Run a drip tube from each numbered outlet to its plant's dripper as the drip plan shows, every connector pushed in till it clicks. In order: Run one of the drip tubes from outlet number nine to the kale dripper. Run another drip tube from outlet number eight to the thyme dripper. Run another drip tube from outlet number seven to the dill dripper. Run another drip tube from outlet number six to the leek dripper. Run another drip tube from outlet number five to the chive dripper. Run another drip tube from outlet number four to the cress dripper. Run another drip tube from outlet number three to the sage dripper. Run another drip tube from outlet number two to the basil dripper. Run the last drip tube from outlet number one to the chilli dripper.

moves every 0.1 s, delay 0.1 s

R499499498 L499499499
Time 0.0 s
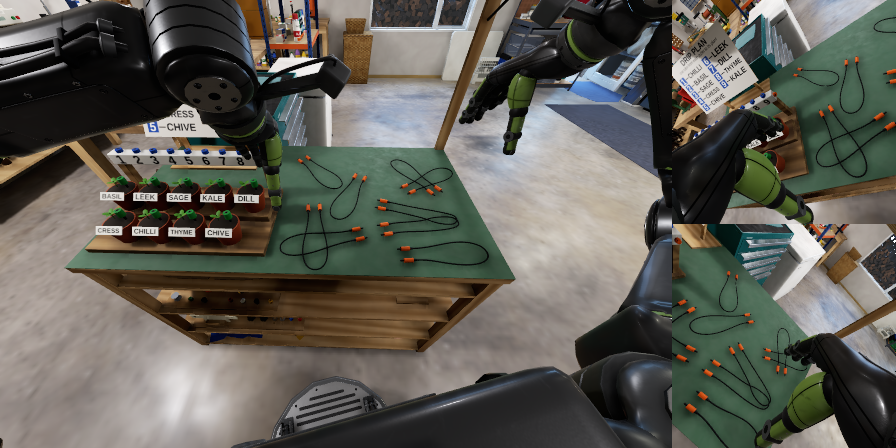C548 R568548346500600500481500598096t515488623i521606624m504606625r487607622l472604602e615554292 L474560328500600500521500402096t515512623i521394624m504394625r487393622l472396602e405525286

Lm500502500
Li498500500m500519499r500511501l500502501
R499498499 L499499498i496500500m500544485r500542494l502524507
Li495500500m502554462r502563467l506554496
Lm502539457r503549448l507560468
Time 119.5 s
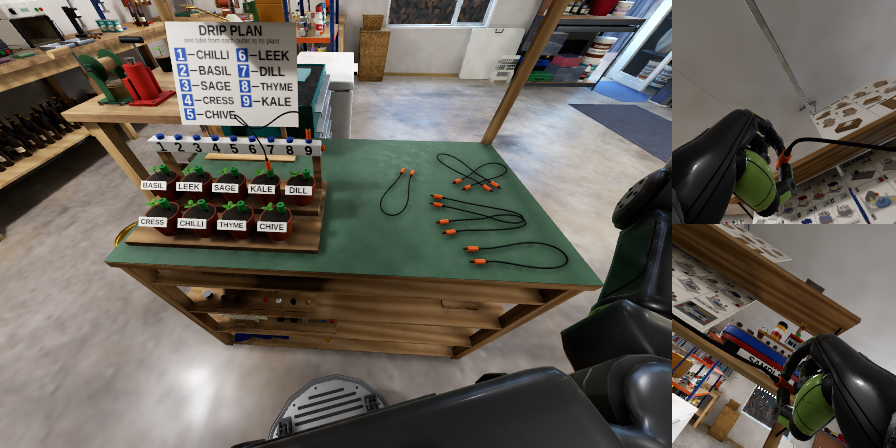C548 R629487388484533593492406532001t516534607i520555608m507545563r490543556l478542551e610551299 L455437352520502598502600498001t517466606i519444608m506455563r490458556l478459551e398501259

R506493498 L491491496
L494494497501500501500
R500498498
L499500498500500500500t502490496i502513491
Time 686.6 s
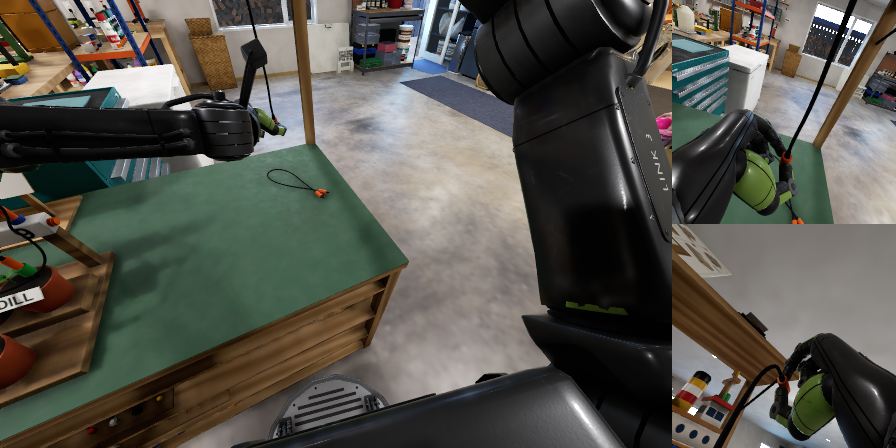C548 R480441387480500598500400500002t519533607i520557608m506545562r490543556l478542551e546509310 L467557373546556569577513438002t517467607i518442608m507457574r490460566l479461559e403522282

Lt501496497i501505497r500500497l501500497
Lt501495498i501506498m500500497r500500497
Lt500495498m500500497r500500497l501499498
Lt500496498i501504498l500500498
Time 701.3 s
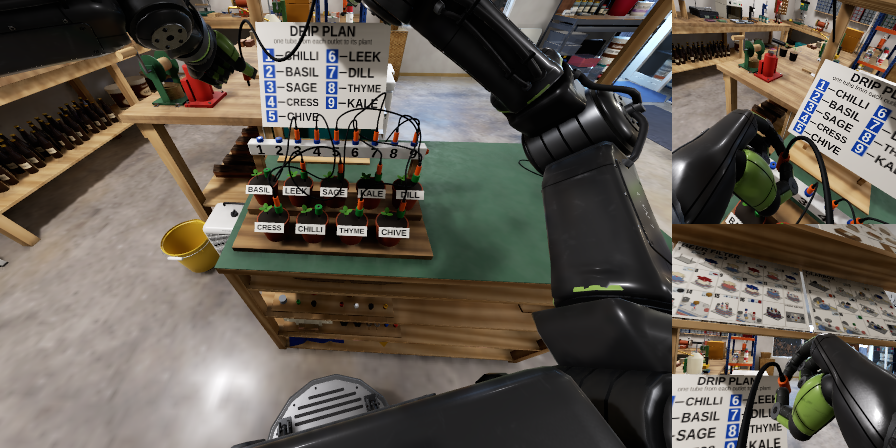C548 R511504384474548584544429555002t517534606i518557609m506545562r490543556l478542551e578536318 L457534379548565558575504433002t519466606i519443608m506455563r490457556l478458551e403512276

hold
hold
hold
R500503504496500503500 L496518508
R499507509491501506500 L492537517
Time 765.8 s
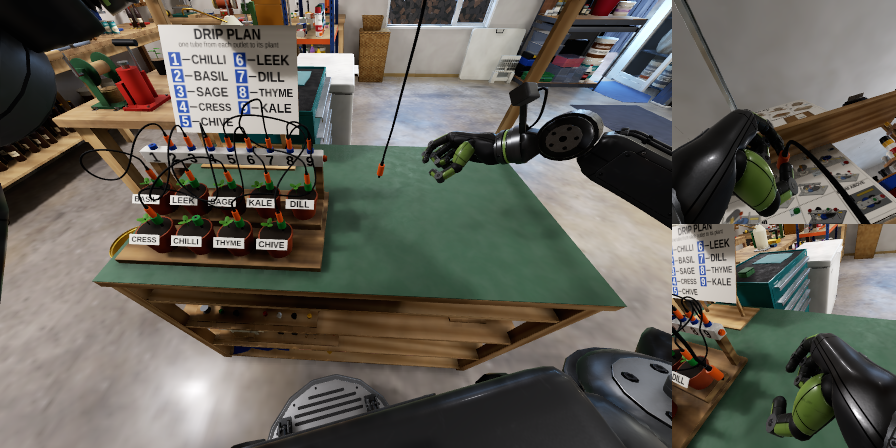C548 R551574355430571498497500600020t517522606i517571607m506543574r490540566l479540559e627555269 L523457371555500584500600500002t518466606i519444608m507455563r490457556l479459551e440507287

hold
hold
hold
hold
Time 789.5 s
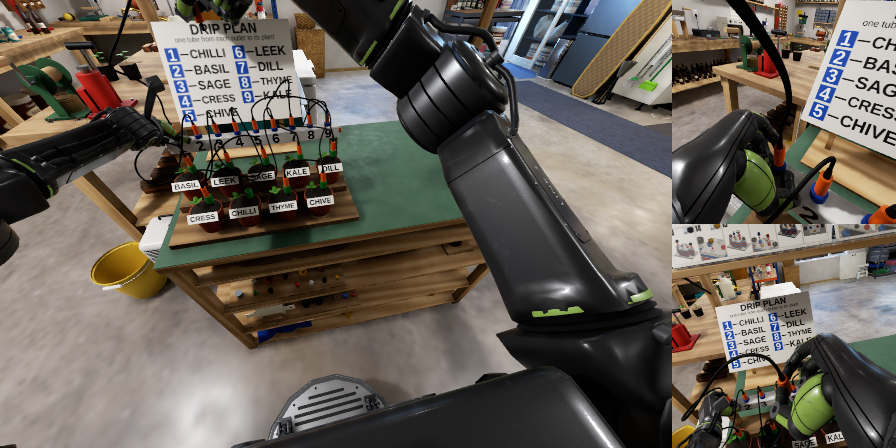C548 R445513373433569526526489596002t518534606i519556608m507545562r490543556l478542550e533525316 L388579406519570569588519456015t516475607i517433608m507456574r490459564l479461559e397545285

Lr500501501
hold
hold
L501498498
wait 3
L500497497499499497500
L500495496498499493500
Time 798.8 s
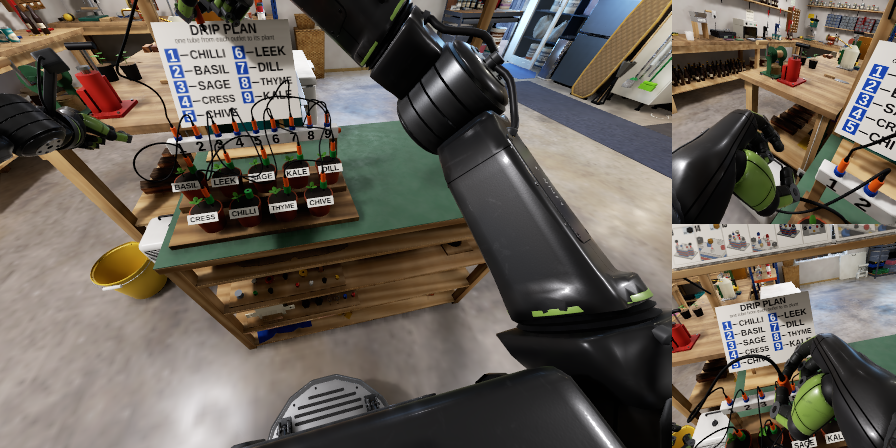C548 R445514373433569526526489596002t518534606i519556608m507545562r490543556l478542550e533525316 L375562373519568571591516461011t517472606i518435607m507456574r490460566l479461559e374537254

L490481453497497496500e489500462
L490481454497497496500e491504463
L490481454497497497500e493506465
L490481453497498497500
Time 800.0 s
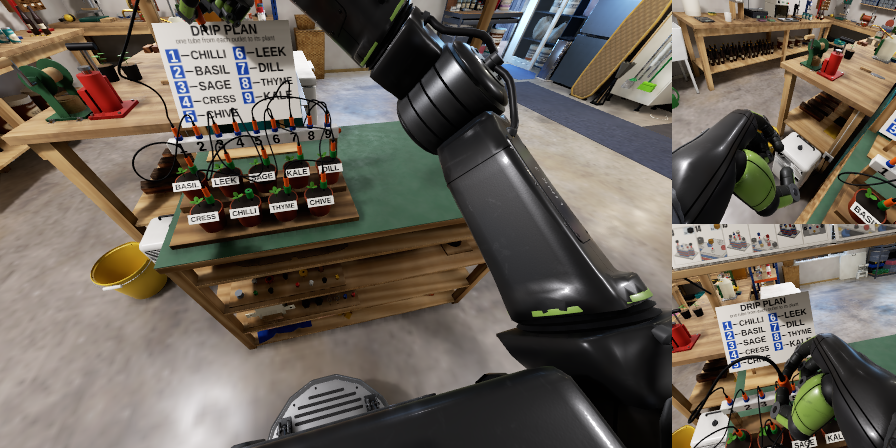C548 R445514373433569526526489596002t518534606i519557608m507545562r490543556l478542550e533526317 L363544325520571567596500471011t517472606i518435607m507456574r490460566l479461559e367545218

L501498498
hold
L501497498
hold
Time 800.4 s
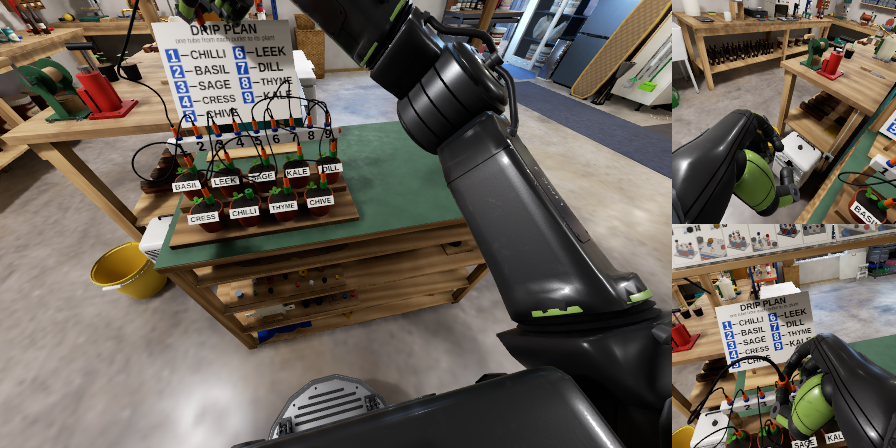C548 R445514373433569526526489596002t518534606i519557608m507545562r490543556l478542550e533526316 L363544325520572567596500471011t517472606i518435607m507456574r490460566l479461559e367545218

hold
R504521495499503501500
R506542490498506502500
R506551489498507503500
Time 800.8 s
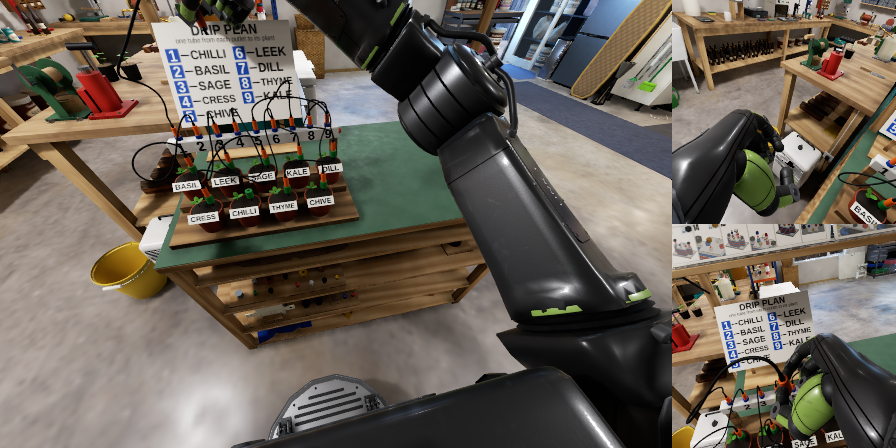C548 R446520372433569528529490595002t518534606i519557608m507545562r490543556l478542550e536531319 L363543325520571567596500471011t517472606i518435607m507456574r490460566l479461559e367545218

R506550489498507502500e510528509
R506550488498507502500e508526507
R506550488498507502500e506528506
R506550489497507502500e503527504
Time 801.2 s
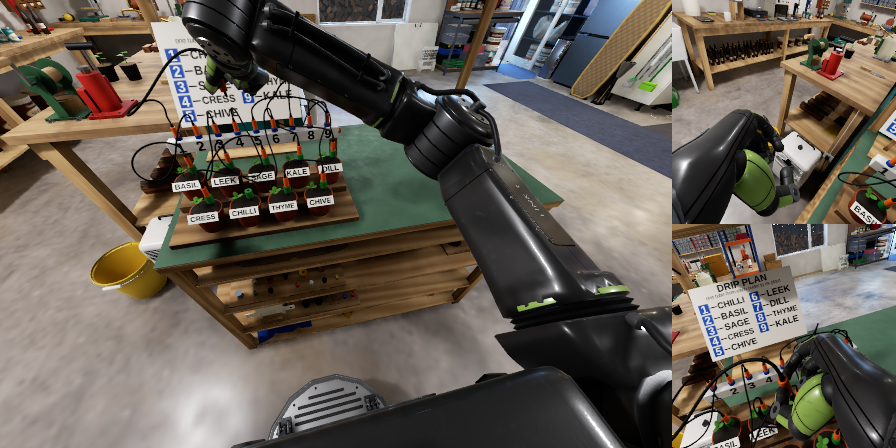C548 R448540368433567533538493592002t518534606i519557608m507545562r490543556l478542550e540541322 L363543325520572567596500471011t517472606i518435607m507456574r490460566l479461559e367545218

R506550489497507502500e502527502
R507551489498507502500e501530501 L501499499e500501500
R506549489498507502500e500530500 Le500497498
R502548492498506502500e497528498
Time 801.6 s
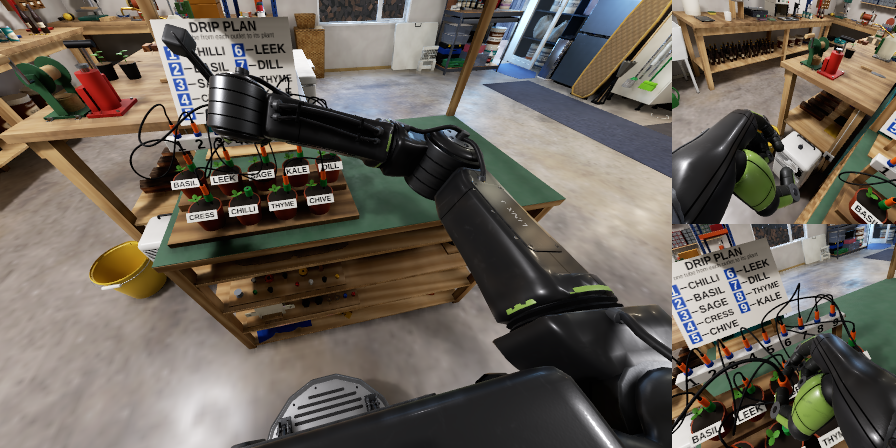C548 R450565363435566538549498587002t518534606i519557608m507545562r490543556l478542550e542556324 L362543325520571567596500471011t517472606i518435607m507456574r490460566l479461559e367545218

R499551496498504501500e495528497
R495542500e495521497
R494533503500501500500
R497517502
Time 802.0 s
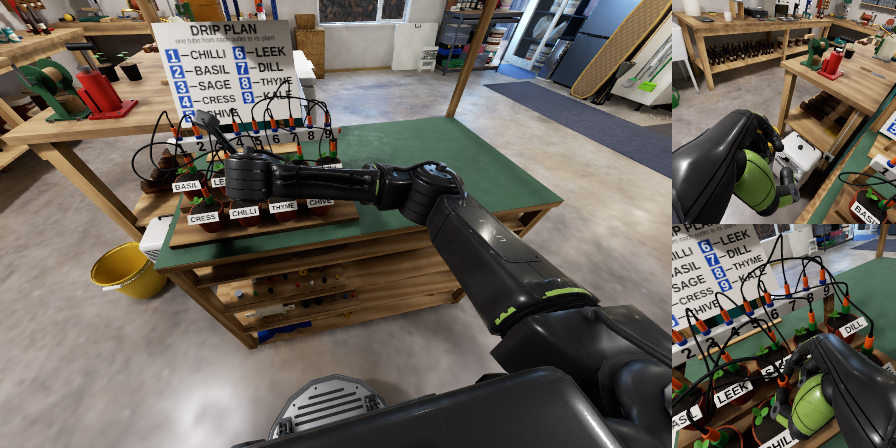C548 R449584362436566540553500585002t518534606i519557608m507545562r490543556l478542550e541565323 L362543325520572567596500471011t517472606i518435607m507456574r490460566l479461559e367545218

hold
hold
hold
hold
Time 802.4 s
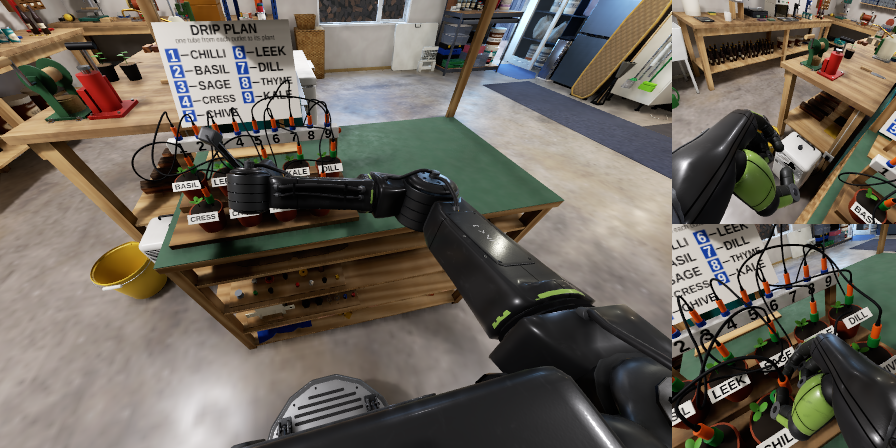C548 R448588363437566541554500584002t518534606i519557608m507545562r490543556l478542550e540568322 L362543325520571567596500471011t517472606i518435607m507456574r490460566l479461559e367545218

hold
R500498499
R499498499
hold
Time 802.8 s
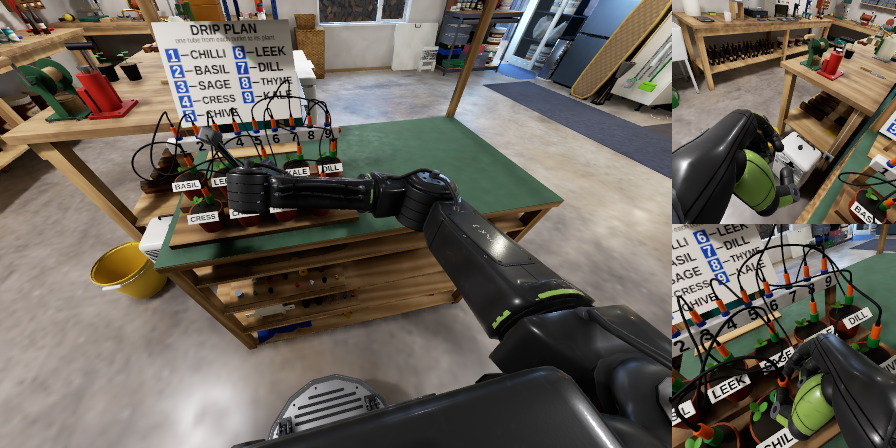C548 R448588363437566541554500584002t518534606i519557608m507545562r490543556l478542550e540568322 L362543325520572567596500471011t517472606i518435607m507456574r490460566l479461559e367545218

hold
hold
R493505507499501503500
R486511513498503505500
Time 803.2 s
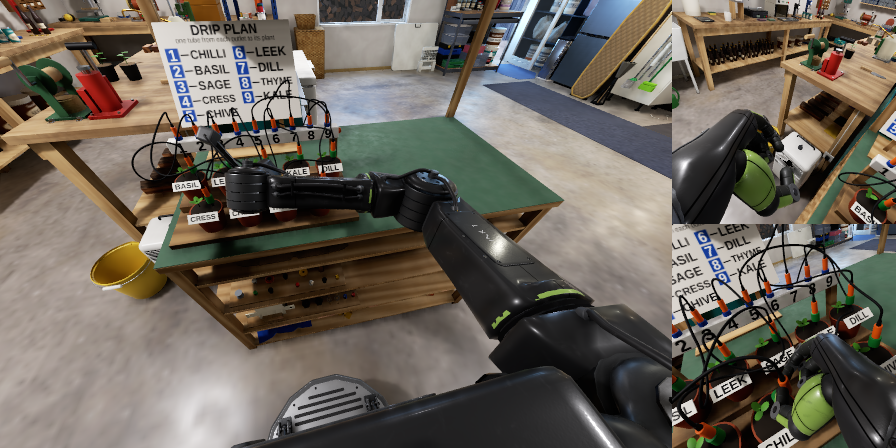C548 R447588363436565541554500584002t518534606i519557608m507545562r490543556l478542550e539567322 L362543325520572567596500471011t517472606i518435607m507456574r490460566l479461559e367545218

R490510509
R497505502
R501503499
R502503499
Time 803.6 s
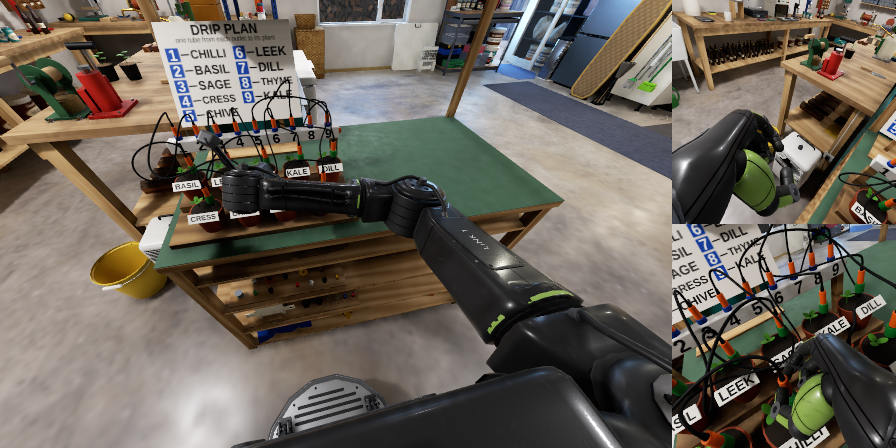C548 R443592367435564541556504583002t518534606i519556608m507545562r490543556l478542550e536570321 L363543325520572567596500471011t517472606i518435607m507456574r490460566l479461559e367545218

R502504499
R501505500
hold
R501503499500500500500
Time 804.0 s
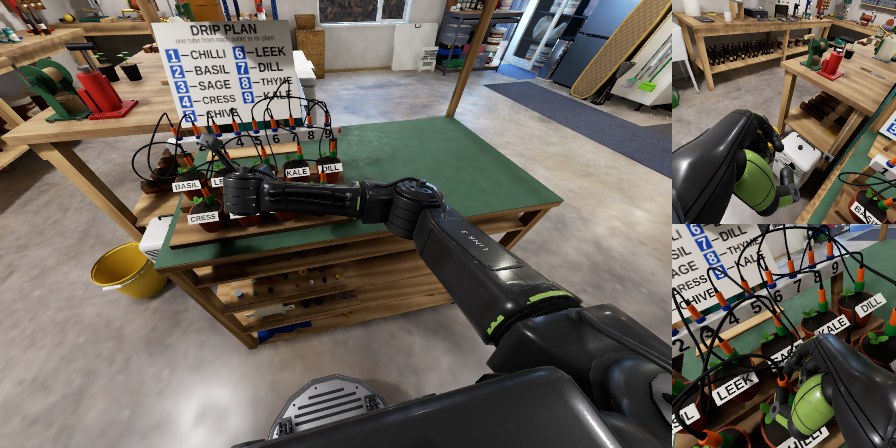C548 R443593367435563541556504583002t519534606i519556608m507545562r490543556l478542550e535571321 L362543325520571567596500471011t517472606i518435607m507456574r490460566l479461559e367545218

hold
hold
hold
hold
Rt500512494i502487492m500499501r500500501l500500501
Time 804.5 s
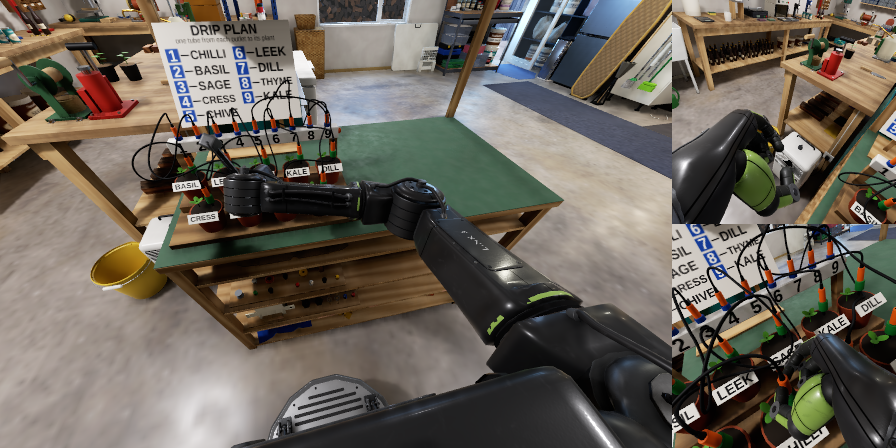C548 R443593367434563541556504583002t519534606i519556608m507545562r490543556l478542550e535571321 L362543325520572567596500471011t517472606i518435607m507456574r490460566l479461559e367545218

Rt501519489i503481487
R501504499503500498500t502520488i504480486
R501506498507500496500t502521488
R501507498508500494500i504480486r500500499e494498499
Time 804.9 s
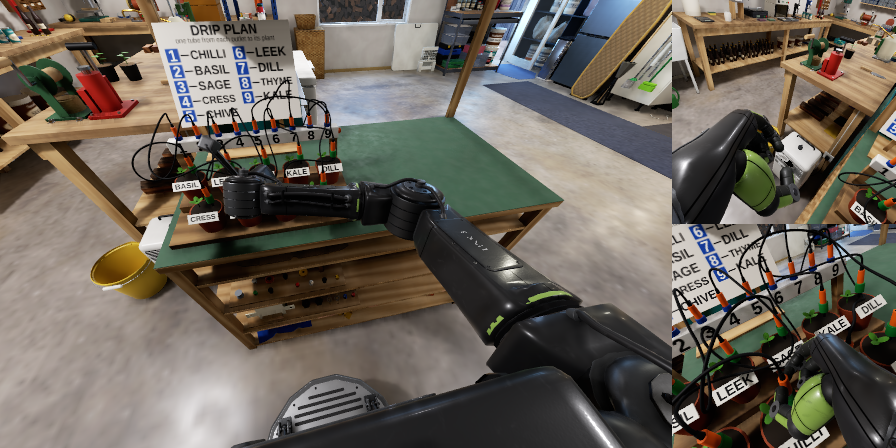C548 R443594367436563544556500583001t519534606i519556607m507545563r490543557l478542551e535571321 L362543325520572567596500471011t517472606i518435607m507456574r490460566l479461559e367545218

R501508498508500494500m500501499
R501509498506500496500
R501510498504501497500
R502512499503501497500
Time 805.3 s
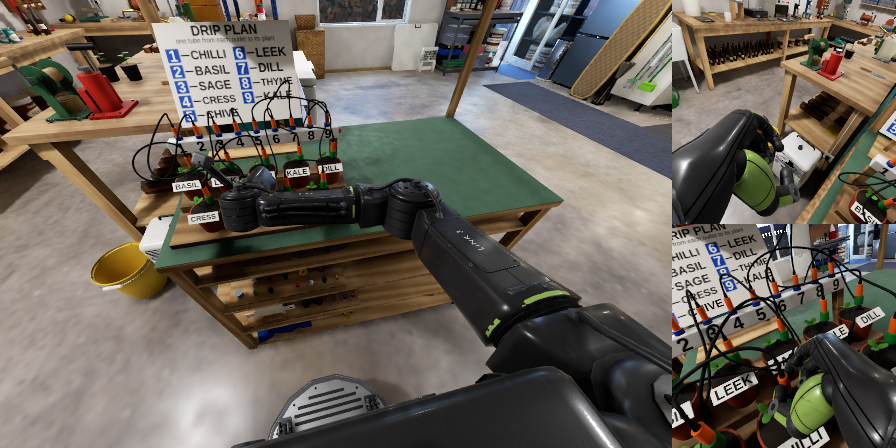C548 R443594367440562551555487582001t521535605i519556607m507545563r490543556l478542551e534571321 L362543325520571567596500471011t517472606i518435607m507456574r490460566l479461559e367545219

R502512499503500497500
hold
hold
hold
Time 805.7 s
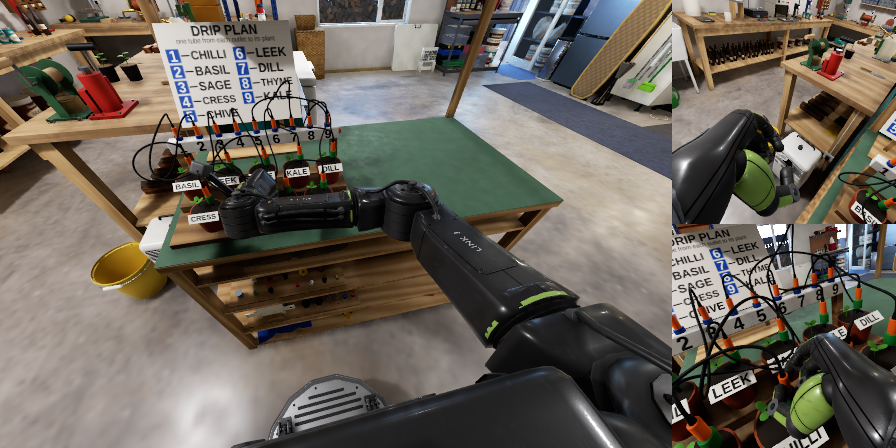C548 R443596367441561553555482581001t521535605i519556607m507545562r490543556l478542551e533571320 L362543325520571567596500471011t517472606i518435607m507456574r490460566l479461559e367545219

R501499500500500500500t498519489
hold
hold
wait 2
R501499499i505479485
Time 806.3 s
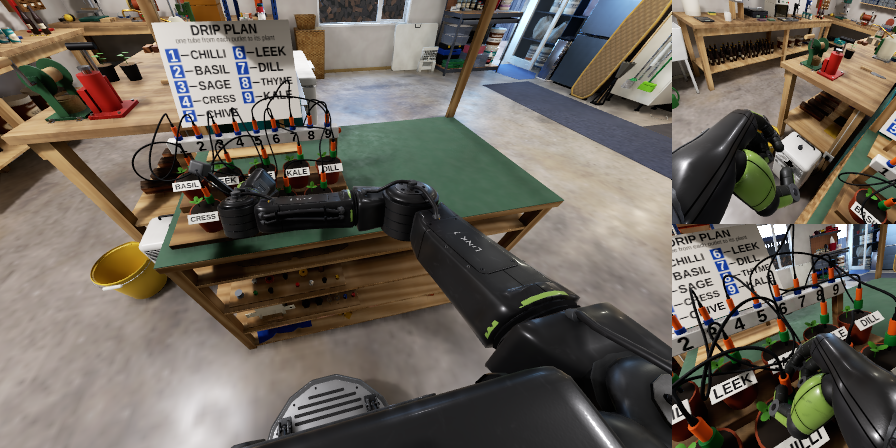C548 R443595367441561553555482581000t520535605i519556607m507545562r490543556l478542551e533571320 L362543325520572567596500471011t517472606i518435607m507456574r490460566l479461559e367545218

hold
hold
hold
R501499499
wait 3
Rt499517490i504481487
Rt499507497i502491496
Rt500499500i500501500
Rt500497500i499502500
Rt500495500i499504499
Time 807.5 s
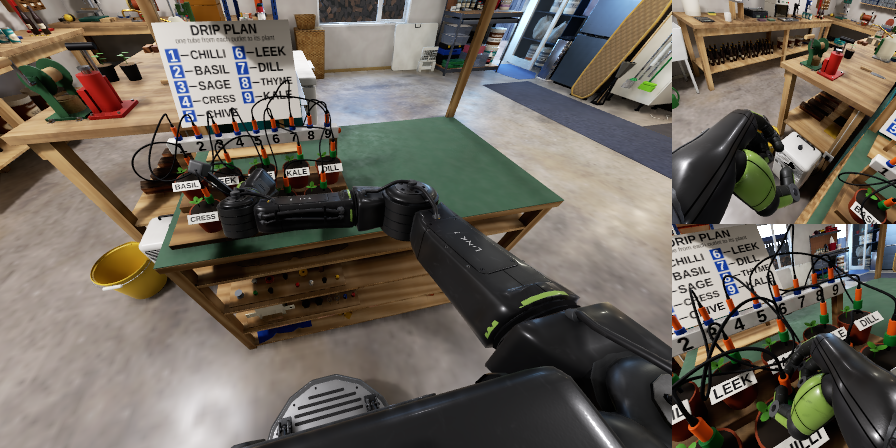C548 R443595367441561553555482581003t520534606i518559608m507545562r490543556l478542551e533571320 L362543325520571567596500471011t517472606i518435607m507456574r490460566l479461559e367545218

Rt499492500i499508499m500499504r500498503l501498502
Rt498494501i499508500m500499506r500497504l500499503
Rt498499501i499504500m500500506r500498506l501498505
Rm500500506
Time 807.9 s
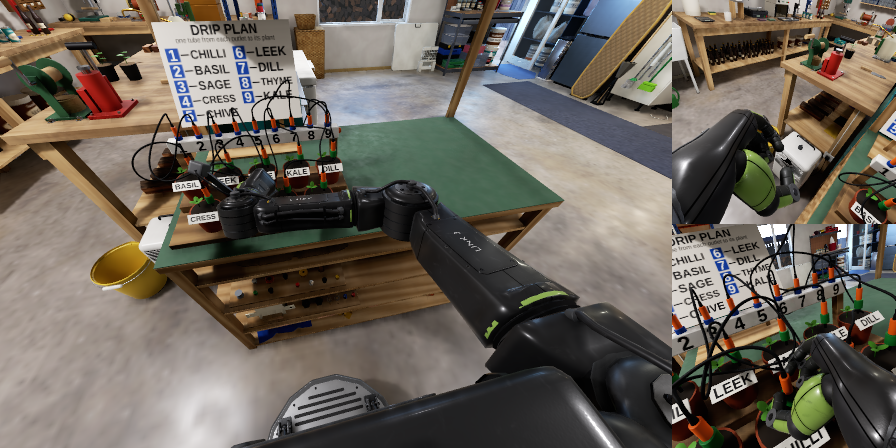C548 R443595367441561553555482581014t518527606i517566608m507545568r490540560l478540555e533571320 L362543325520572567596500471011t517472606i518435607m507456574r490460566l479461559e367545218

Ri500499500m500499505l500500503
Rm500499504r500500502l500500502
Rr500500502
R502499499r500500502l501500502
R508501496499500499500r500500502
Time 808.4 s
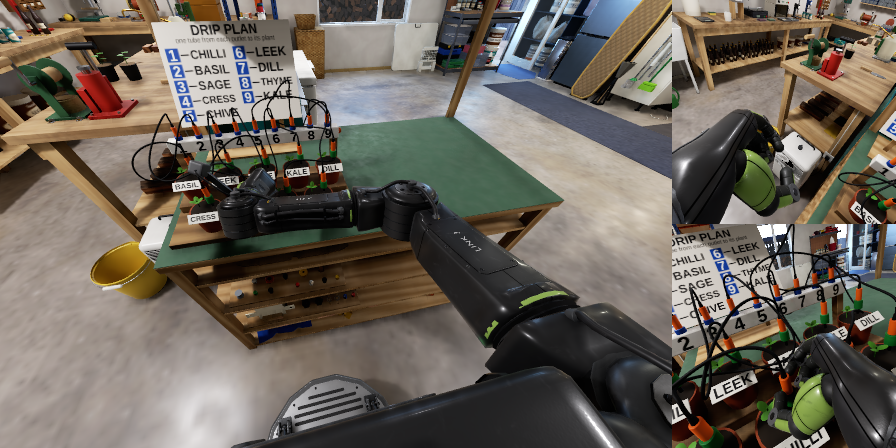C548 R443595367441561553555482581011t517528607i517566608m507544573r490540564l478539558e533571320 L363543325520572567596500471011t517472606i518435607m507456574r490460566l479461559e367545218

R516504491l500500501
R526495485
R533481480
R535468479e526485507
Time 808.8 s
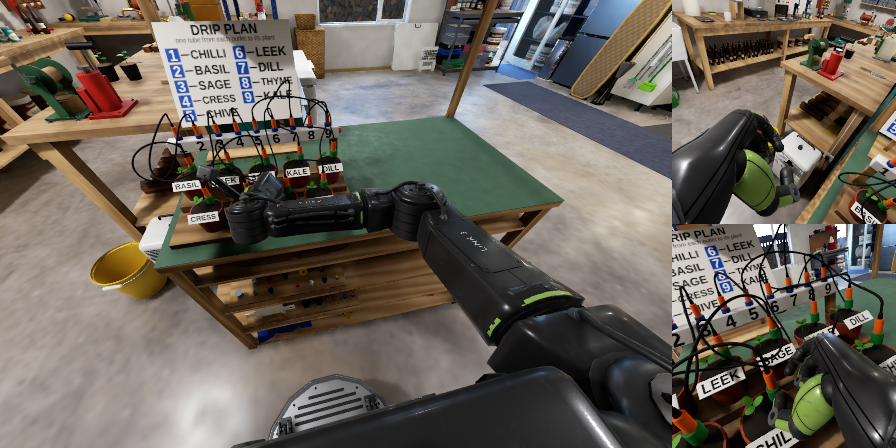C548 R449595363442562553555482582011t517528607i517566608m507544574r490540566l478539559e539572321 L363543325520572567596500471011t517472606i518435607m507456574r490460566l479461559e367545218

R532460480e523478507
R527455483e517478505
R524453485e515477504
R525452489e513476502
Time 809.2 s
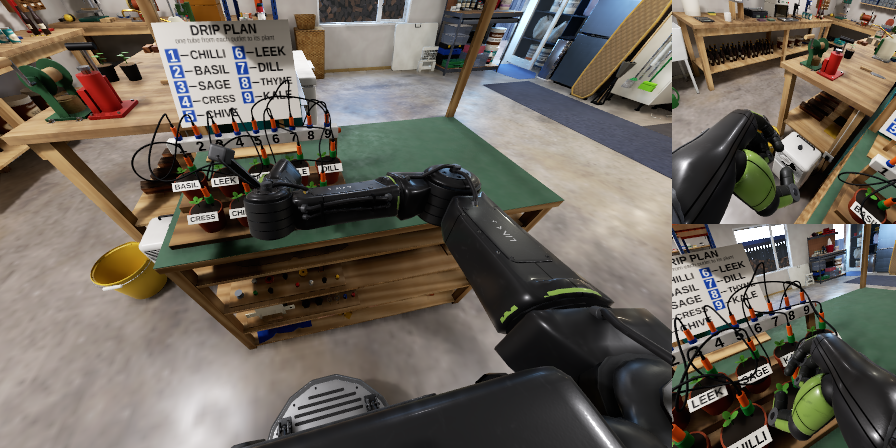C548 R462580354442562553555482582011t517528607i517566608m507544574r490540566l478539559e549564324 L362543325520571567596500471011t517472606i518435607m507456574r490460566l479461559e367545218

R528453493499501500500e515477501
R535462501498502500500e523480500
R542472510497503500500e534488499 L502499499
R547479515496504500500e539494496
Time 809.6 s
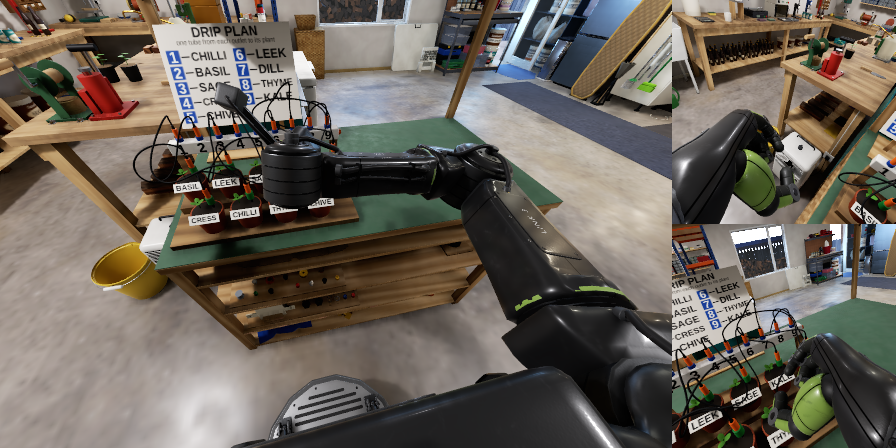C548 R475562352443563553556483581011t517528607i517566608m507544574r490540566l478539559e558556324 L362544325520572567596500471011t517472606i518435607m507456574r490460566l479461559e367545218

R549483518496504501500e541495493
R549487519495504501500e541496490 Le500500499
R548487519495504500500e539497488 Le500502500
R548485518496504500500e536498487
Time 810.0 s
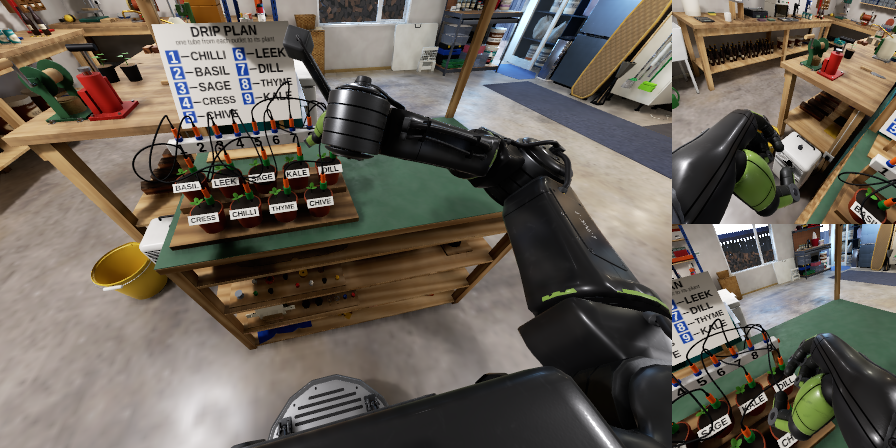C548 R495554359445566552561490578011t517528607i517566608m507544574r490540566l478539559e576553321 L362544325520572567596500471011t517472606i518435607m507456574r490460566l479461559e367545218

R549485518496504500500e535497485
R550486519495504500500e533497484
R550486519495504501500e530495483
R549486519496504501500
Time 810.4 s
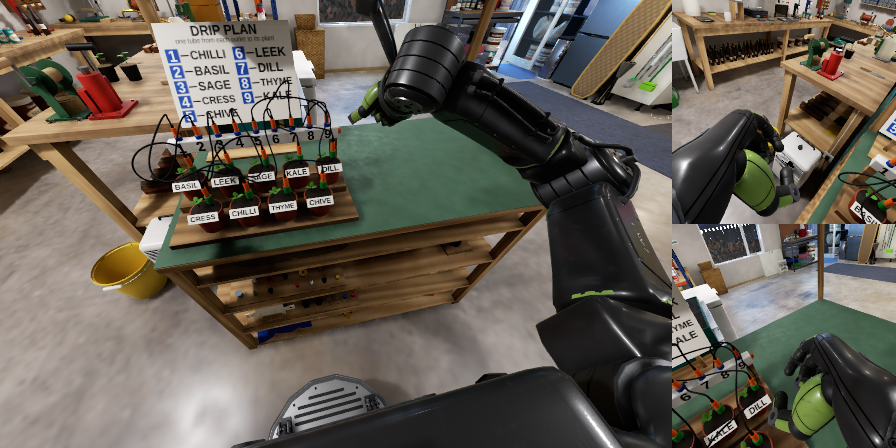C548 R519547369448570550566496575011t517528607i517566608m507544574r490540566l478539559e595551312 L362543325520572567596500471011t517472606i518435607m507456574r490460566l479461559e366545218

R548487518496504500500
R532491511
R512495504
R502499500500501500500
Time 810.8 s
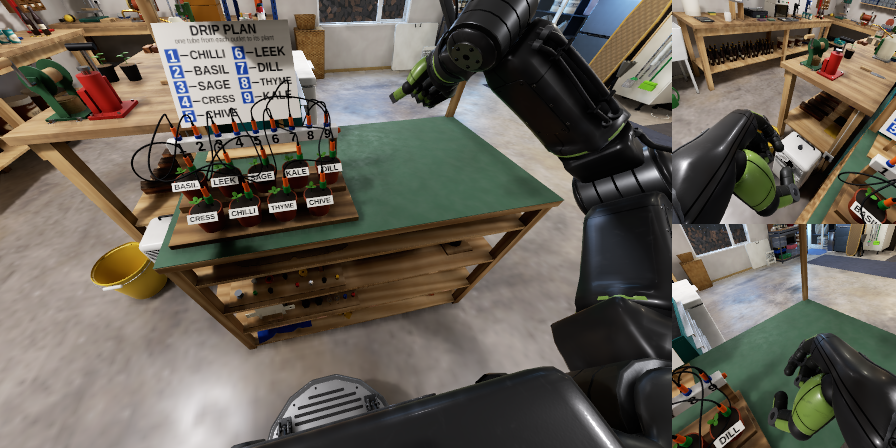C548 R535543375450572548569500572011t517528607i517566608m507544574r490540566l478539559e601550308 L362543325520572567596500471011t517472606i518435607m507456574r490460566l479461559e366545218

hold
hold
hold
hold
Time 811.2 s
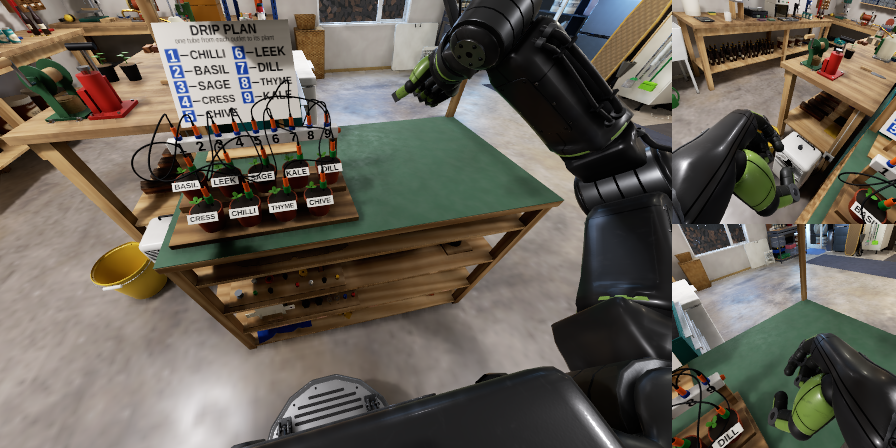C548 R535543375450572549570500572011t517528607i517566608m507544574r490540566l478539559e601550308 L362543325520572567596500471011t517472606i518435607m507456574r490460566l479461559e367545218

hold
hold
hold
hold
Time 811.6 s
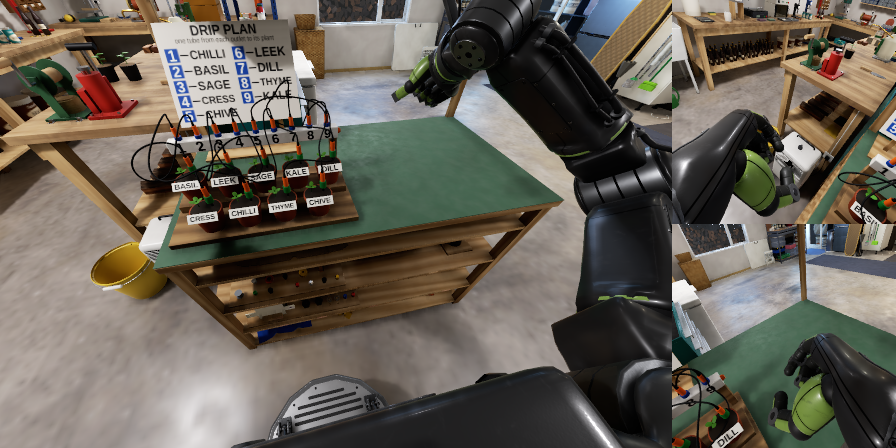C548 R535543375450572549570500572011t517528607i517566608m507544574r490540566l478539559e601550308 L362543325520572567596500471011t517472606i518435607m507456574r490460566l479461559e366545218

hold
hold
hold
hold
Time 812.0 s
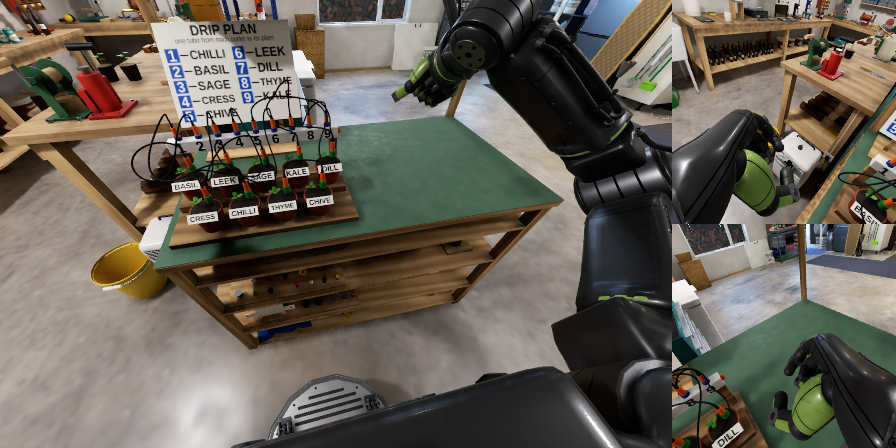C548 R535543375450572549570500572011t517528607i517566608m507544574r490540566l478539559e601550308 L362543325520572567596500471011t517472606i518435607m507456574r490460566l479461559e366545218

done
